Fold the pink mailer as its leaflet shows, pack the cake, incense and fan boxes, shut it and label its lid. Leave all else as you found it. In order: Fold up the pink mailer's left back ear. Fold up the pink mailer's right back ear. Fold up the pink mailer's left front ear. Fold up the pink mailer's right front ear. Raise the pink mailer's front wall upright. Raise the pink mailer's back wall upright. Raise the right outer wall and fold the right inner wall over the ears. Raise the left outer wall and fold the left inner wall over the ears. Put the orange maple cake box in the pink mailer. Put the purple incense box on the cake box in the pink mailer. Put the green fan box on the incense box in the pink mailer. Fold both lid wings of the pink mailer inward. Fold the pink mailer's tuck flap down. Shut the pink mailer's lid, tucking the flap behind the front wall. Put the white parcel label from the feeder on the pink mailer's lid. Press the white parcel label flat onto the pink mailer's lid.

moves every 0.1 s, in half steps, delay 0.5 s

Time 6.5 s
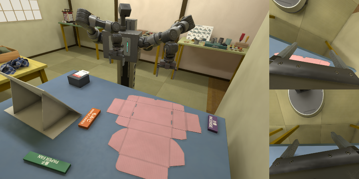C534 R467622529500600500597500475110e407534527 L563621475500600500597500475110e597533524

hold
R500498500 L500498500
R500492500e500494500 L500492500e500494500
R500486500e500486500 L500484500e500486500
R500478500e500476500 L498476500e500476500
R498472500e500470500 L498472500e500470500
R500464500e500464500 L500464500e500464500
R500458502e500458500 L500458500e500458500
R500450502e500452502 L500450500e500452502
R500444502e498448504 L500444502e498450502
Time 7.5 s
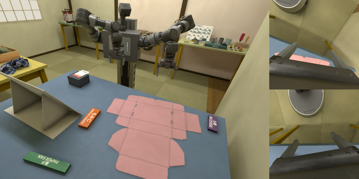C534 R467621529500600500597500475110e407533527 L563619475500600500597500475110e597532524

R500446500e498450502 L500446502e500450502
R500448500e498450502 L498446500e498450502
R500456500e500456498 L500456500e500454500
R500454500e500454500 L500454500e500454500
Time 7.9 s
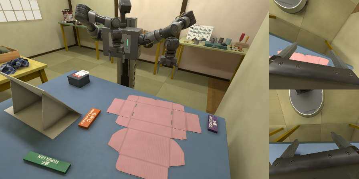C534 R467614529500600500597500475110e407526527 L563612475500600500597500475110e597525524

R500456500e500456500 L500456500e500456500
R500456500e500456500 L500456500e500456500
R498456500e500456500 L500456500e500456500
R498456500e500456498 L500456500e502456500
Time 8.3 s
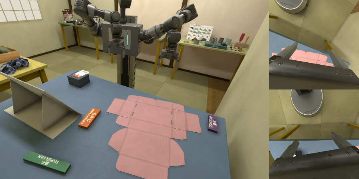C534 R467604529500600500597500475110e407516528 L563602475500600500597500475110e597515525

R500454500e500454500 L500454500e500454500
R500456500e500456500 L500456502e500456500
R500456500e500456500 L500456502e500456500
R500454502e500454500 L498454500e500454500
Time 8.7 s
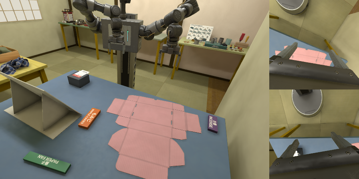C534 R467595529500600500597500475110e407507528 L563593475500600500597500475110e596506525

R500454502e500454500 L498454500e500454500
R500454500e500456500 L500454500e500456500
R500456500e500458500 L500456500e500458500
R500456500e500458500 L500456500e500456500
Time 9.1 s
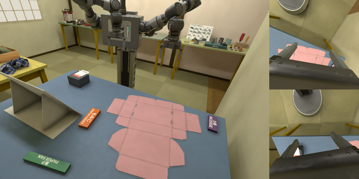C534 R467586529500600500597500475110e407498528 L563584475500600500597500475110e597497525

R498458500e500456500 L500458500e500456500
R498458500e500456500 L500456500e500456500
R500458500e500456500 L500456500e500458500
R500458500e500458500 L498458502e500458500
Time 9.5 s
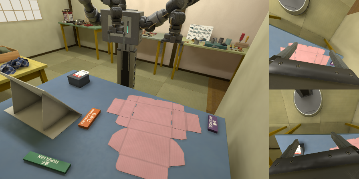C534 R467577529500600500597500475110e407490528 L563575475500600500597500475110e597489525

R500458500e500458500 L500458502e500458500
R500458500e500458498 L500458500e500458500
R500456502e500456500 L500456500e500456500
R500456502e500456500 L498456500e500456498
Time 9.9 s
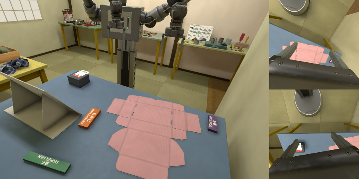C534 R467568529500600500597500475110e407481528 L563566475500600500597500475110e596480525

R500454500e500456500 L500454500e500456500
R500458500e500458498 L500458500e500458500
R500458500e500458500 L500458500e500456500
R498458500e500456500 L500458500e500456500
